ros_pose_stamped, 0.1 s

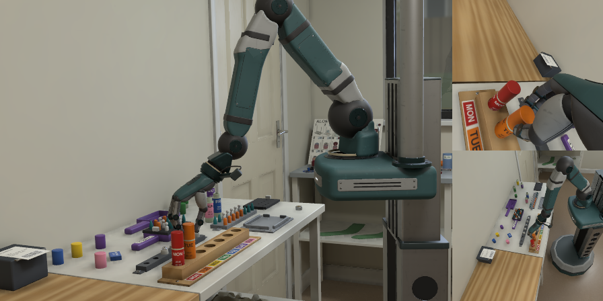R 477 133 110, 5 1 -100, 96 27 5, 21, tips 14 28 124, 21 66 126, 4 62 124. Base. Camera 245 1611 487, 9 -99 -12, -100 -8 -4
pose: {position: {x: 0.4773, y: 0.1330, z: 0.1105}, orientation: {x: 0.603, y: 0.797, z: 0.019, w: 0.015}}
gripper: {position: 0.0208}
thumb: {thumb_x: 0.0138, thumb_y: 0.0285, thumb_z: 0.1241}
index: {index_x: 0.0213, index_y: 0.0661, index_z: 0.1255}
middle: {middle_x: 0.0036, middle_y: 0.0623, middle_z: 0.1244}
base: {forward: 0.0000, left: 0.0000, turn_left: 0.000}

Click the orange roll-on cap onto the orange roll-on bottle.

pose: {position: {x: 0.4774, y: 0.1331, z: 0.1054}, orientation: {x: 0.603, y: 0.797, z: 0.018, w: 0.016}}
gripper: {position: 0.0228}
thumb: {thumb_x: 0.0138, thumb_y: 0.0265, thumb_z: 0.1241}
index: {index_x: 0.0214, index_y: 0.0681, index_z: 0.1256}
middle: {middle_x: 0.0036, middle_y: 0.0643, middle_z: 0.1244}
